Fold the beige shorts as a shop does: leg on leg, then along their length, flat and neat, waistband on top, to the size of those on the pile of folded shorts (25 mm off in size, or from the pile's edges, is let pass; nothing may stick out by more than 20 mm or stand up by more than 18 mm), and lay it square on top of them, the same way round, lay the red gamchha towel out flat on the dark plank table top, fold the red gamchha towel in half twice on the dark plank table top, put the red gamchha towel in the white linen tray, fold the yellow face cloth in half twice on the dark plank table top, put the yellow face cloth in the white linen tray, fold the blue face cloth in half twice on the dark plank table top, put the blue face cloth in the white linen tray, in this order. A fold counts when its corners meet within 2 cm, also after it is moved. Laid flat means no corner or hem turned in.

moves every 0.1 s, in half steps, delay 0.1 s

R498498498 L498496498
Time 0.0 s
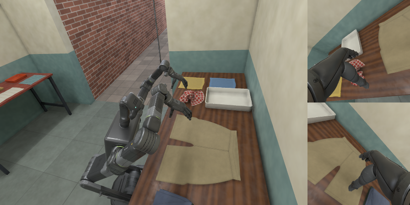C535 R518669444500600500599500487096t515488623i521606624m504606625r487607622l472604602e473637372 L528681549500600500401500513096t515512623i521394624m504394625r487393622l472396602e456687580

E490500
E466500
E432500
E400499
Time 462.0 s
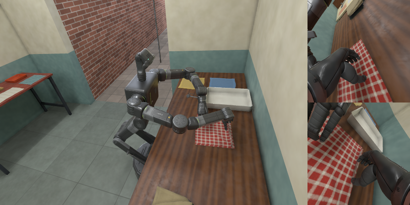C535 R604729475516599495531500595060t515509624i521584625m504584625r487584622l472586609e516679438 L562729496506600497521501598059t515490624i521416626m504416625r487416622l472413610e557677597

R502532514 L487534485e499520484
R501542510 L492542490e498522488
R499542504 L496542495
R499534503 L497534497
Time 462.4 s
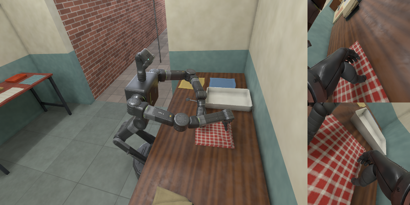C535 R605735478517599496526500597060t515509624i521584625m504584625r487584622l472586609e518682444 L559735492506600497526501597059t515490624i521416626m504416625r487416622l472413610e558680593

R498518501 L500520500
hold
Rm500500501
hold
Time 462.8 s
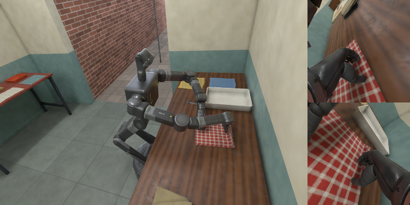C535 R605740479517599496526499596060t515509624i521584625m504584625r487584622l472586609e518684446 L559741492506600497526501597059t515490624i521416626m504416625r487416622l472413610e557683593

Rm501500501
hold
R497502499 L497500499
L497502499
R498504501 L497506499
R498502501m500500499 L500506500
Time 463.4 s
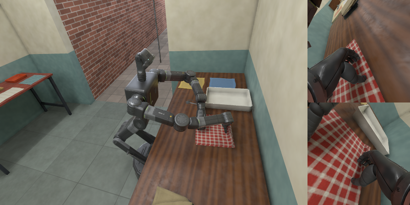C535 R605741478517598496526499596060t515509624i521584625m505584626r487585622l472586609e518684446 L559741492506600497526501597059t515490624i521416626m504416625r487416622l472413610e557683592

R498502501m499500499 L500506500
R498502501 L498506501
R498502501
R499504498 Lt499500500
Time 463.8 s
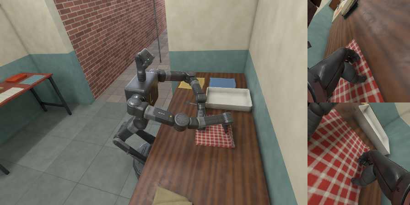C535 R606741479517598496526499596060t515509624i521584625m504585625r487585622l472586609e519684447 L559741492506600497526502597059t515491624i521416626m504416625r487416622l472413610e557683592

R499506498 Li499499500
Rr501500499
L500506500
Rm500500501
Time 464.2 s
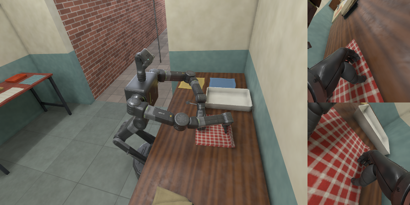C535 R606742479517598496526499596060t515509624i521584625m504584625r487585622l472586609e519684448 L559741492506600497526502597059t515491624i521416625m504416625r487416622l472413610e557683592

Li500498500
Rr499500501
hold
Rt500501501i500501501 Lt500499500
R497500499 L500502500i501498500
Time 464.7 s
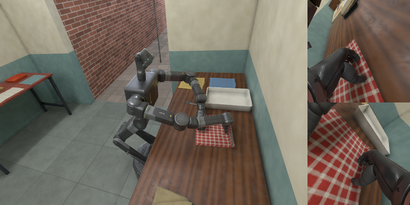C535 R606742479517598496526499596060t515509624i521584625m504584626r487585622l472586609e519684448 L559741492506600497526502597059t515491624i521416625m504416625r487416622l472413610e557683592

R497492499500498500500 L500494500499500498500
R497490497 L497490499
R494490494t500502500i500500499m500498500r500495500l500496500 L497490497
R494494494t500508499i500496499m500497499r500494500l500495500 L494494496i500501500
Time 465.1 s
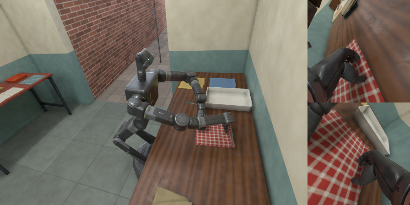C535 R606741478517599496525499597060t515510625i521585626m504584626r487585622l472586609e519684447 L559741492506600497526502597060t515490624i521415625m504416625r487416622l472413610e557683592

R494502496t501515498i500492499m500495499 L494502496
R496504499t500497500i500501500m500502500r500504500l500503500 L497506499
Rl501503500
R498500501l500503500 Lt500501500
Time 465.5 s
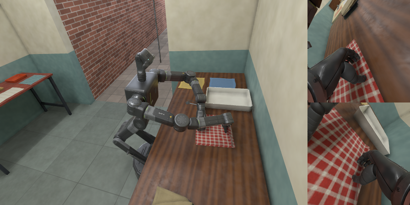C535 R605741478517599496525499597051t516516625i521581625m504582625r487582622l472584609e518684446 L559741491506600497526502597059t515490624i521415625m504416625r487416622l472413610e557683592

Rm500501500l500502500
Li499501500
Rt500498499i500502500
Rt500497499
L497500499
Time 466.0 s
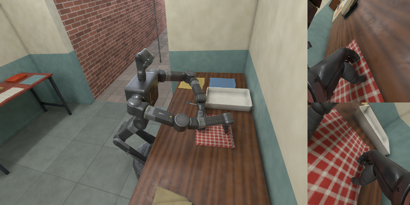C535 R605741478517598496525499597058t515511625i521583625m504584625r487585622l472587609e518684446 L559741491507600497526502597059t515490624i521416625m504416625r487416622l472413610e557683592

R498502501i500502500 L497502499
R498504501t500500501 L498504501
R498506501 L498504501
R498508501t500501500
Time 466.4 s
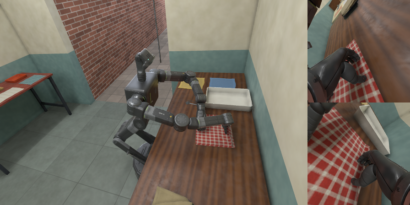C535 R605741478517598496525499597061t515508624i521584625m504584625r487585622l472587609e519685447 L559741491507600497526502597059t515491624i521416625m504416625r487416622l472413610e557683592

Rt500501500 L500506500i501499500
hold
R497506499t500502500
hold
